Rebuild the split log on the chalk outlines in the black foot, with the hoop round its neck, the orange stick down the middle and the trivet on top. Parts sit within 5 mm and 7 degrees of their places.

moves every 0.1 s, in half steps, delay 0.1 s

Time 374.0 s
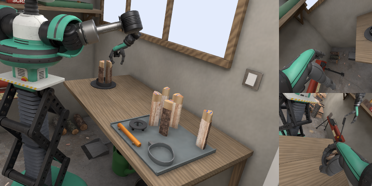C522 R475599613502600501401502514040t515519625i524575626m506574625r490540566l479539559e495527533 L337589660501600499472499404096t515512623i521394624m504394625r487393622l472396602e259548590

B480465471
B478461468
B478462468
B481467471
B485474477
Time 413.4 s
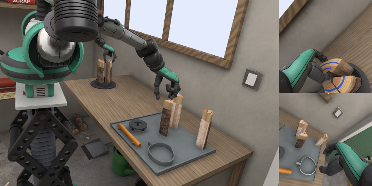C522 R534587460501600500594500535042t515518625i524575626m507575625r490540566l479539560e466513383 L455614670501600503409502459035t516481624i524432625m507430625r490457556l478458551e366550609

L500500500t500499500i500501500m500501500
Lt500501500i500499500m500499500
Lt500501500i500498500m500498500
Lt500501500i500497500m500498500
Lt500502500i500497500m500497500
Lt500505500i500492500m500494500r500502503l500501503
Lt500503500m500494500r500503504
Lm500496500r500502506l501502506
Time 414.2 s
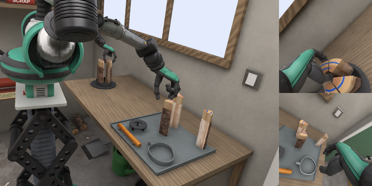C522 R534587460501600500594500535042t515518625i524575626m507575625r490540566l479539560e466513383 L455614670501600503409502459048t516486624i524423625m507422625r490459558l478459553e366550609

Ll500501504
L498492499l500500503
L498478499r500500502l500500502
L500458500r500500502
L501440498r500500502
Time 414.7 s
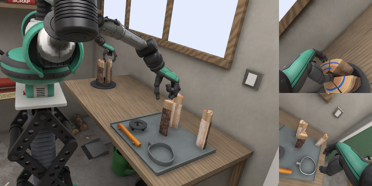C522 R534587460501600499594500535042t515518625i524575626m507575625r490540566l479539560e466513383 L455610670501600503409502459050t516486624i524421625m507421625r490460564l478460558e366549609

L500436500r500500502l501500501
L500448500r500500502
L500468500
Ll500501501
hold
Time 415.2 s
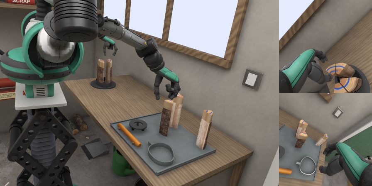C522 R534587460501600500594500535042t515518625i524575626m507575625r490540566l479539560e466513383 L455600669501600503409502459050t516486624i524421625m507421625r490460566l479460559e365548609

L500500500
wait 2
B501495498
B503485496
B506473493
B508462490
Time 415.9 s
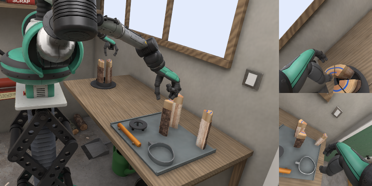C522 R536587456501600499594499534042t515518625i524575626m507575625r490540566l479539560e469513378 L459601666502600502408503460050t516486624i524421625m507421625r490460566l479461560e369548605

B509453487
B510444485
B512438483
B513434482
B513433481
